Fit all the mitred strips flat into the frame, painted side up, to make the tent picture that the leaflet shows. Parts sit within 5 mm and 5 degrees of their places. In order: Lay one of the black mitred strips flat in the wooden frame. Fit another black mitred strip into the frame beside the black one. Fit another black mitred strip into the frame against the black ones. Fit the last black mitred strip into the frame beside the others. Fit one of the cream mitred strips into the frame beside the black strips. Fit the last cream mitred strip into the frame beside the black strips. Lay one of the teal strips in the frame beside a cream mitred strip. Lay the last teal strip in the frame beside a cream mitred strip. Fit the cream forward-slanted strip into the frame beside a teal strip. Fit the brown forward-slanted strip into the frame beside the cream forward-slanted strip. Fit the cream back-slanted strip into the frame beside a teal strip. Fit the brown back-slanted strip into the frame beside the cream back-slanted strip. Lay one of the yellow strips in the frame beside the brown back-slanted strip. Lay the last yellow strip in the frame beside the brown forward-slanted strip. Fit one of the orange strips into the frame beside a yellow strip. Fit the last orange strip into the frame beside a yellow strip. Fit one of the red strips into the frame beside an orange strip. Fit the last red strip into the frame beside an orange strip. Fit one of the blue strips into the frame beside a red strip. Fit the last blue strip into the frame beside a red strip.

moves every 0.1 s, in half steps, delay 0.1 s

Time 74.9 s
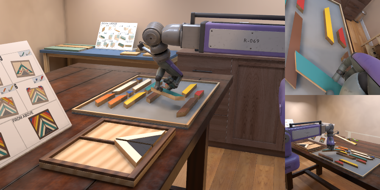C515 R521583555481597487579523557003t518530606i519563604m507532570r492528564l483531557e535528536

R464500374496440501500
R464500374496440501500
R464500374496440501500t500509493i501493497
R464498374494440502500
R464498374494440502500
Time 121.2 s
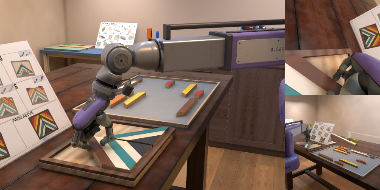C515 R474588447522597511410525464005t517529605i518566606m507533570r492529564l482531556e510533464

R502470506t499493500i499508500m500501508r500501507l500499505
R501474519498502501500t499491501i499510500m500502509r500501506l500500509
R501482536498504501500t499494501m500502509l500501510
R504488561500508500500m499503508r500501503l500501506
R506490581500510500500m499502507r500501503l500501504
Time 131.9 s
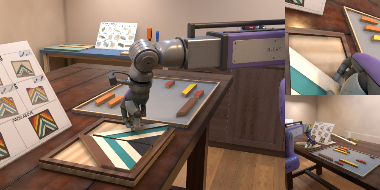C515 R495590478512596474463528588004t518529605i518565605m507533570r492529565l482531556e527533475

R503480501t500498500i500501500l501500500
R501474502t500495500i499505500m500500501r500500501l501500501
R501470504t500493500i499509500m500501508r500500505l500500505
R507474517500508500500t499491501i499510500m500502509r499501510l500501510
R514482535500518500500t499495501m500502509l500500507
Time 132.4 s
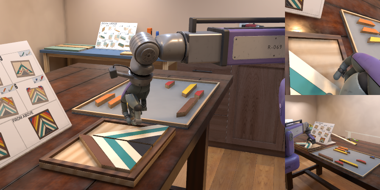C515 R495585478512596474463528588012t518524605i517570606m507533572r492529566l483531557e527529475

R522488558500530500500m499503508r499502506l500500506
R531492574501540502500t499500500m499502507r500501503l500500505
R540494596503552501500m499501506r500501503
R547496610503562501500
R553498619504568499500l500501502
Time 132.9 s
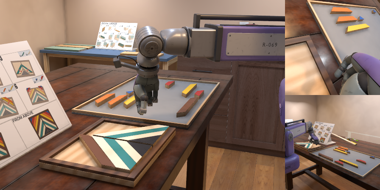C515 R502582495502596472494528596022t516519606i517577606m506536585r491531577l482531568e531527486

R555500620504568499500
R555500618504566499500
R557500619504568499500l500501502
R557498619503568497500
R558498617503566497500
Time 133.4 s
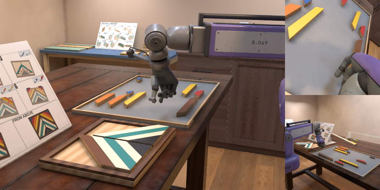C515 R514582522488596476543527586022t516519606i517577606m506536586r491531578l482532569e536527509

R558500615503566497500
R561500614503568497500
R562500615503568497500
R564500615503568497500
R563500613503568497500
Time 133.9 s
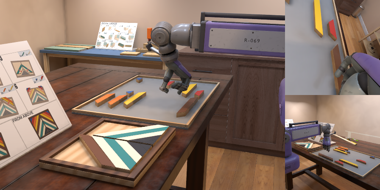C515 R530582553479597488587525543022t516519606i517577606m506536586r491531578l482532570e542527534

R563500613504568499500
R564500610504566499500
R565500608504564499500
R559498597503558501500
R551498581503550501500
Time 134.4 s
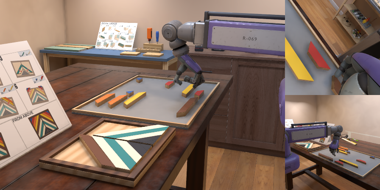C515 R546582581476597502597524490022t516519606i517577606m506536586r491531578l482532570e550527562

R539500562499538496500
R526500544496528491500
R514500525497516493500
hold
hold
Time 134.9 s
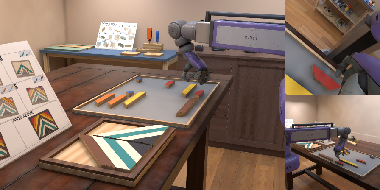C515 R553582593481598506591520465022t516519606i517577606m506536586r491531578l482532570e555528579

hold
R500498500
hold
hold
R499500498
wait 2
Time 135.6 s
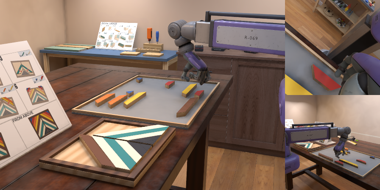C515 R553582593481598507592520465022t516519606i517577606m506536586r491531578l482532570e555528579

hold
B500504500
B499515500
B497529500
B496543500
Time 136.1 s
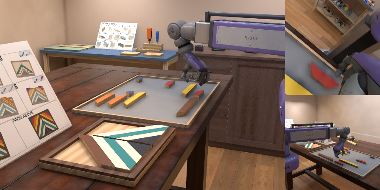C515 R552583589481598506592520465022t516519606i517577606m506536586r491531578l482532570e554528577

B496553501
B496558501
B495559500
R502498499 B496554500
B497544501
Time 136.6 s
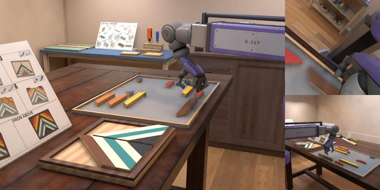C515 R545582561481598507592520465022t516519606i517577606m506536586r491531578l482532570e547528550

B497531501
B498517500
hold
hold
hold
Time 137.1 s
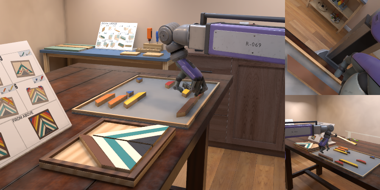C515 R542582550481598507592520465022t516519606i517577606m506536586r491531578l482532570e544528537

hold
R502512499t501502499i500497500
R501526502t501504498i500495500
R501534504t501504498i500495500
R501534504t501504499i501495500m500501501
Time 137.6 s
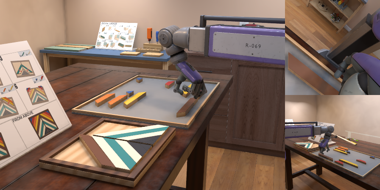C515 R542585550481598507592520465019t517521605i517574606m506536586r491531578l482532570e544530536

R503532501t501504499i501495499
R502530499t501504500i501495500
R502522499t500503500i500495499
R500514500t500502500i500495499
Rt500503500i501495499
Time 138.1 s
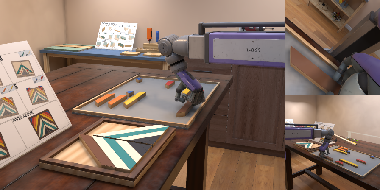C515 R542593550481598507592520465010t518527604i518567605m506536587r491531578l482532570e544536537

Rt500503500i501495500
Rt500501500i500500501
Rt500502498i500498498m500499499r500500499l501500500
Rt500505497i501494496m501498496r500499496l501500497
Rt500507496i501492495l502499496
R502490499m500498496r500499496
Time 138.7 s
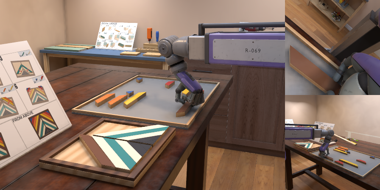C515 R542594550481598507592520465007t518529604i518564605m506536587r491531578l482532570e544537537

R502480499t500508496i501492497m500498496r500499496l502499496
R503472501m500498496r500499496l501499496
R500470500m500499496r500499496l501499496
R492466490500492500500t501508495m500499496r500499496l501499496
R483466479501480502500m500499496r500499496
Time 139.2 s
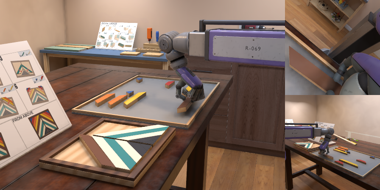C515 R542589550481598507592520465003t518529605i518563604m507533580r492529572l484530563e544533537

R474470465501466502500m500499496r500499496
R466478455503456501500m500499496r500499496l500501499
R453488441501442502500
R443494430501432502500m500500497r500500496l500501499
R439496425501426502500
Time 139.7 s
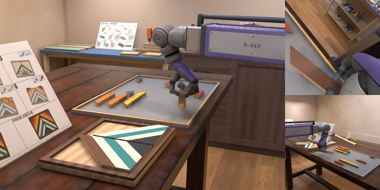C515 R535583541479598501598521496003t518530605i518563604m507532574r492528568l483530559e539528524

R439498425500426504500m500500497r500500497l500501499
R439498425500426504500
R439498425500426504500
R439498425499426503500t500508494m500501499r500501498
R437500426497426503500
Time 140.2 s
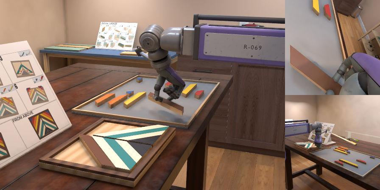C515 R519582522481597488580523555003t518530605i518563604m507532571r492528565l483531557e532528501

R437500426497426503500
R437498426495426504500
R437498426495426504500
R437498426495426504500
R436500424497426503500
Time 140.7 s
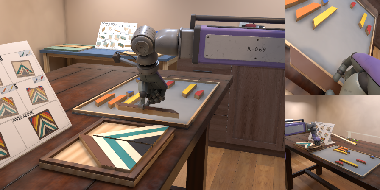C515 R503582502491597476530525592003t518530605i518563604m507533570r492529565l483531557e527527484

R437502426497428503500
R444506434497436503500
R453508445494446502500
R465508460496460501500
R476506473496470501500
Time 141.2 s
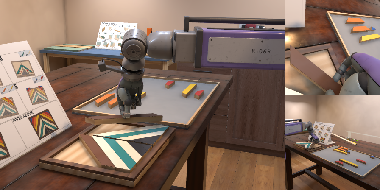C515 R488584485506596473475527593003t518530605i518563604m507533570r492529565l483531557e521528472

R488502485i501493498r500500498
hold
hold
hold
hold
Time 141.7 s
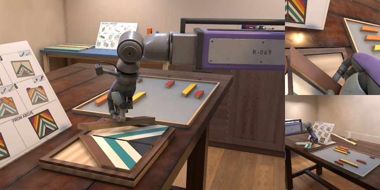C515 R485585481509596473462528588003t518530605i518564605m507533570r492529564l483531557e519529470

hold
R503500503
R504500505
R503498503500498500500
hold
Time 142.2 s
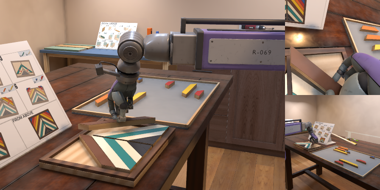C515 R485585481509596473463528588003t518530605i518564605m507533570r492529564l483531557e520529471

hold
hold
R501508502503500503500
R503516501504498505500
R504518500504498505500
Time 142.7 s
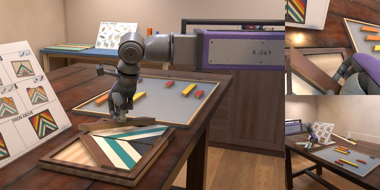C515 R485586481508596474461527588003t518530605i518564605m507533570r492529564l483531557e520529471

R504514500
R506508500
R511504500
R513500501
R513500501
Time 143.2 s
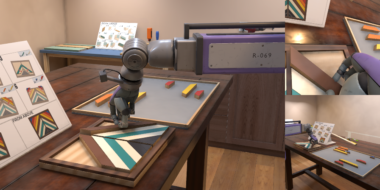C515 R486589481507597476460525588003t518530605i518564605m507533570r492529564l483531557e522532470

R507502502501500497500
R503504501502500495500
R500504500503500492500
R500502500503500492500
hold
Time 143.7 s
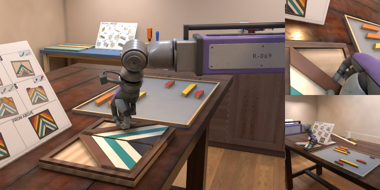C515 R487590481510597477461525589003t518530605i518564605m507533570r492529564l483531557e522533469

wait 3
R503500501t500504498i501496499r500500499
Rt501500500i500499500r500500499
Rt500499500i500501500r499500500
R502496499r499500500
R502488499t500498500i500501500r500500499
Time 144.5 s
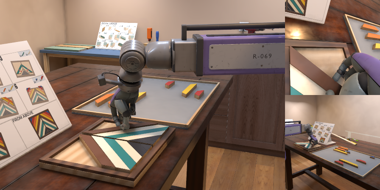C515 R487590481512597478461525589004t518530605i518565606m507533570r492529564l483531557e521533469

R503480501t500498500i500501500r500500499
R503474501t499495500i499505500m500500501r500500501l500500501
R502470506t499493501i499508500m500501508r500501506l499501504
R505474518500496500500t499491501i499510500m500502509l500500506
R508482538500494500500t499494501m500502509l500500510
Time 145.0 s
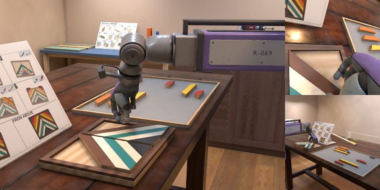C515 R487585481511597478461525589012t517525605i517570606m507533572r492529566l482531558e521530469

R514490559500490500500t499497500m499503508r499502508l500501507
R519492581501488502500m499502507r499501503
R525494604501484502500m500501506r499501503l500501502
R532496621501482502500r500501503l500501502
R539498627501480502500
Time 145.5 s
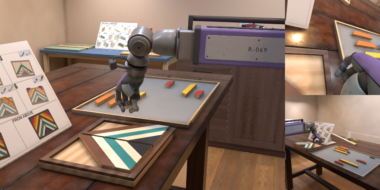C515 R492582500513597479452525584022t516519606i517577606m506536585r491531575l482532567e526527482

R540498626503480501500
R543498627503480501500l500500503
R547500626503480501500
R550500624503480501500
R552500622503480501500
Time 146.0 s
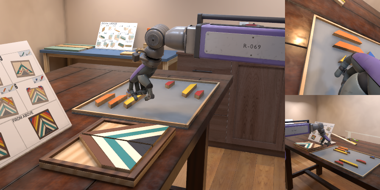C515 R502582531516597482438524574022t516519606i517577606m507536586r492532578l482533570e536527508

R554498623503478501500
R557498619503478501500l501500500
R561498618503480501500
R564500615503480501500
R566500614500480500500
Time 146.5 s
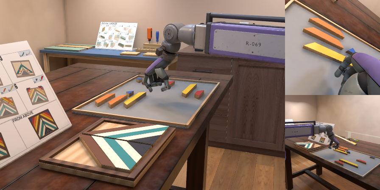C515 R517582561517597486425523562022t516519606i517577606m507536586r492532578l482532570e548528534

R569498611500480500500
R571498610503480501500
R574498608503480501500
R578504607503480501500
R578508603500480500500
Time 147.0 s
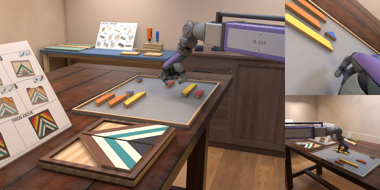C515 R535582589519598489415521547022t516519606i517577606m507536586r492532578l482532570e563528561

R573514588500482500500
R561520573502486499500
R546522553502490499500
R533518536502492499500
R521510520
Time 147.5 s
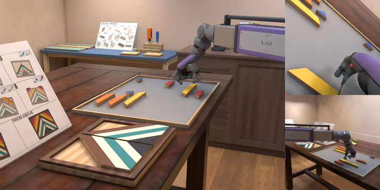C515 R550587608519598492409521536022t516519606i517577606m507536586r492532578l482532570e576531582

hold
hold
hold
hold
R499498498
R499498496
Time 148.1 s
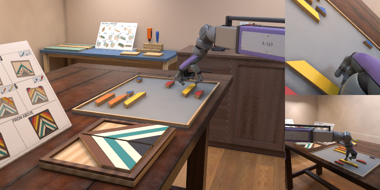C515 R552588610520598493409521535022t516519606i517577606m507536586r492532578l482532570e578532584

hold
hold
hold
R499508498t501503499i500496500
R497516499t501504498i500494499
R497520499t501504498
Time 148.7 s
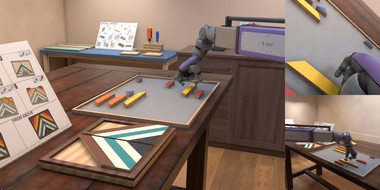C515 R552588610520598493409521535022t516519606i517576606m507536586r492532578l482532570e578533584

R499520498t501504499i501495500
R499516498t501505500i501495500
R500510500
R500504500t500503500i500495500
Rt500502500i500495500
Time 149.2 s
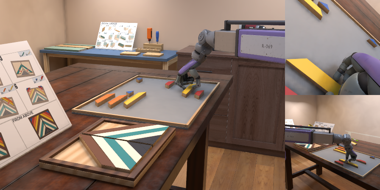C515 R551593610520598493409521535010t518527604i518568605m507536586r492532578l482532570e578537584

Rt500502500i501495500
Rt500503500i501495499
Rt500500499i500498499
Rt500503498i500496497m500500498r500499498l501500498
R502490499t500507497i501493496m500498496r500499496l501499496
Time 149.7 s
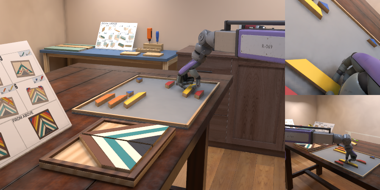C515 R551593610520598493409521535007t518528605i518563605m507536586r492532578l482532570e578537584

R502480499t500508497m500498496l502499496
R500472500t501509496i502491496m500498496r500499496l502499496
R499468496m500498496r500499496l501499496
R490466485500502500500t501509495m500499496r500499496l501499496
R479468469500506500500m500499496r500499496l501499496
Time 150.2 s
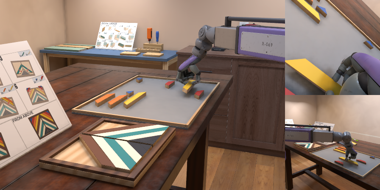C515 R551588609520598493409521535004t518529606i519562604m507533580r492530573l483531564e578533584

R466472451500510500500i501492497m500499496r500499496l501500496
R456478436498512501500m500499496r500499496
R443486415497516499500t500509494m500499496r500499496l500500498
R433492399497520499500m500499496r500499496l500500498
R429496390497520499500
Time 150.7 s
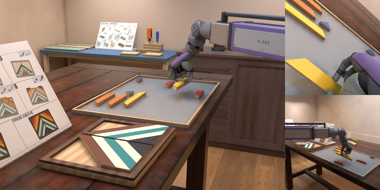C515 R540583594519598490413522544003t518529606i519563605m507532574r492529568l484530559e570528571

R429498390497520499500m500500497r500500496l500501499
R431498389497520499500
R431498389497522499500
R434498391498522501500m500501498
R435500388498520501500
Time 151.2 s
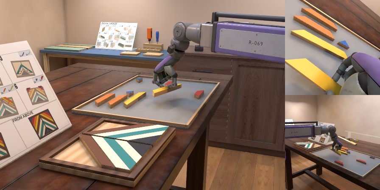C515 R524582569519597486422524558003t518529606i519563605m507532571r492528564l483531557e555527545

R437500387498520501500
R437500387497520499500
R439498388496522500500
R439498386496522500500
R441498386496520501500
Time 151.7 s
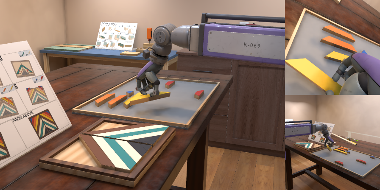C515 R506582538516597481435525572003t518529606i519563605m507532569r492528564l483531557e542527520

R441498386496520501500
R445498386496520500500
R444500384496520500500
R444500384496520500500t500509493i501493497
R448502387496520501500
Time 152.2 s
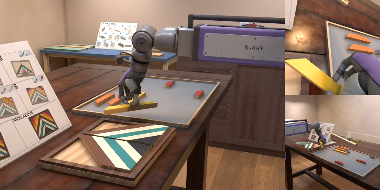C515 R492582512513596477448526581003t518529606i519563605m507532569r492528564l483531557e527527496

R455504400496518501500
R463506416497516499500
R473506437497512499500
R483506455498508501500
R491502478
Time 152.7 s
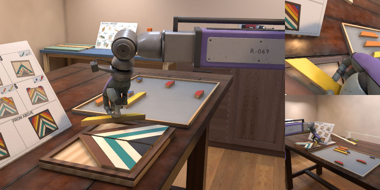C515 R480584487509596474461528588003t518530605i519564605m507532569r492528564l483531557e515528476

hold
hold
hold
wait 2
R503498503
R504498505
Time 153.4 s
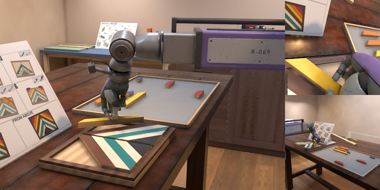C515 R479584485509596473462528588003t518530605i519564605m507532569r492528564l483531557e514529474

hold
hold
hold
R503508501
R503518501
R504520500
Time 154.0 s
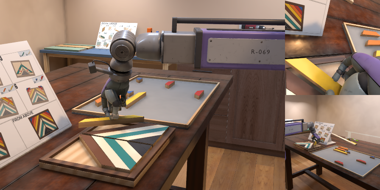C515 R480585485509596473462528588003t518530605i519564605m507532569r492528564l483531557e515529474

R504516500
R508508499
R511504500
R513500501
R514500503
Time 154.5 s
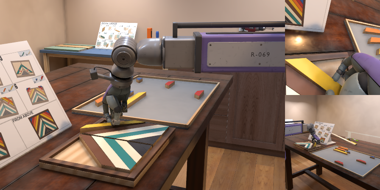C515 R481589485509596473462528588003t518530605i519564605m507532569r492528564l483531557e516532474

R510500503503500497500
R503502501504500494500
R500504500503500492500
R500504500502500495500
hold
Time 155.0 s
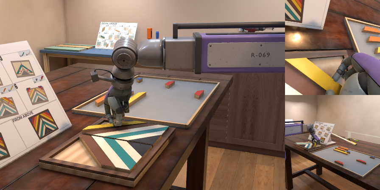C515 R482590485512596475463527589003t518530605i519564605m507532569r492528564l483531557e515533473

hold
hold
R503500501t500505497i500496499
Rt500499500i500499500r500500501
R503498501i500501500r500500501
R503494501t500499500r500500499
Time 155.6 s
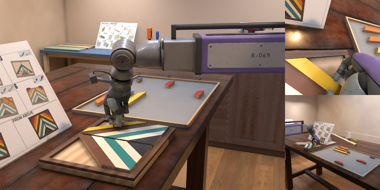C515 R482590485513596476463527589003t518530605i519564605m507532569r492528565l483531557e515533473

R503488501t500499500i500501500r500500499
R503482501t500498500i500501500
R503474501t500495500i500505500m500500501r500500501
R501470504t499493501i499508500m500501508r500500504l499501504
R504474516500496500500t498491501i498510500m500502509r499502509l500500508
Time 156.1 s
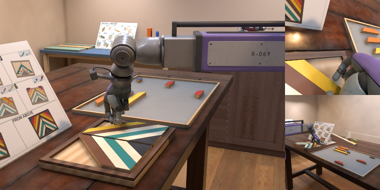C515 R482587485513596476463527589007t518527605i519567606m507532570r493528565l483531557e515531473

R507482534502492499500t498494501m500502509l499500510
R509488557502486499500t499497500m499503509r499501504l500500506
R510490575501480502500m499502507r500501503l499501504
R512494598501474502500m500502506r500501503l500501502
R514496615501470504500l500501502
